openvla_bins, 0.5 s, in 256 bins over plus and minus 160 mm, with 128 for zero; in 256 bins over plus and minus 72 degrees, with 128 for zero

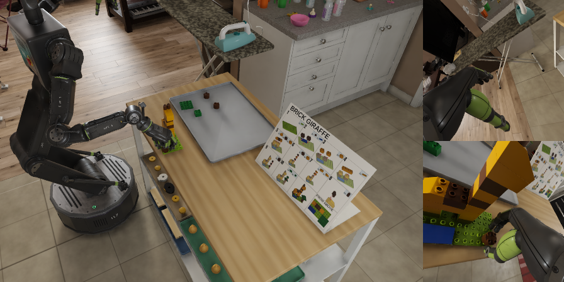R -209 25 1487, 1 73 69, 100 -1 0, 38, tips 15 21 124, 24 74 126, 7 74 125, -10 41 58, -22 40 52. L -578 -720 1833, 0 73 69, -76 44 -47, 96, tips 15 12 123, 21 -106 124, 4 -106 125, -13 -107 122, -28 -104 102. Base. Camera 1070, 0 -73 -69

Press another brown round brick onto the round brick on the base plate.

177 112 66 128 129 129 113 128 128 128 127 128 128 128 128 128 128 128 131 127 127 130 128 128 128 128 128 128 255 128 128 128 128 128 128 128 128 128 128 128 128 128 128 128 128 128 128
